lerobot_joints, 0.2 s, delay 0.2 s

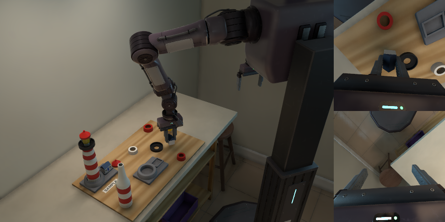R joints -6 4 -29 112 3 -105 26, 368 -69 214, 0 0 -100, 0 100 0, 110. L joints 58 74 -119 101 -31 -18 113, 262 387 71, 0 0 -100, -7 100 0, 29. Torso joints 931. Base. Camera -857 731 1021, 79 -23 -56, -30 -95 -2
{"right_j1.pos": -6.1, "right_j2.pos": 4.4, "right_j3.pos": -28.5, "right_j4.pos": 112.2, "right_j5.pos": 3.4, "right_j6.pos": -104.7, "right_j7.pos": 25.5, "right_grip.pos": 100, "left_j1.pos": 57.8, "left_j2.pos": 74.3, "left_j3.pos": -119.1, "left_j4.pos": 101.1, "left_j5.pos": -31.0, "left_j6.pos": -17.8, "left_j7.pos": 113.4, "left_grip.pos": 26, "t1.pos": 930.7, "forward.pos": 0.0, "left.pos": 0.0, "turn_left.pos": 0.0}

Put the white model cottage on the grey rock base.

{"right_j1.pos": -6.1, "right_j2.pos": 4.3, "right_j3.pos": -28.5, "right_j4.pos": 112.2, "right_j5.pos": 3.4, "right_j6.pos": -104.7, "right_j7.pos": 25.5, "right_grip.pos": 100, "left_j1.pos": 57.9, "left_j2.pos": 79.8, "left_j3.pos": -121.3, "left_j4.pos": 102.5, "left_j5.pos": -28.3, "left_j6.pos": -16.2, "left_j7.pos": 91.7, "left_grip.pos": 22, "t1.pos": 930.7, "forward.pos": 0.0, "left.pos": 0.0, "turn_left.pos": 0.0}
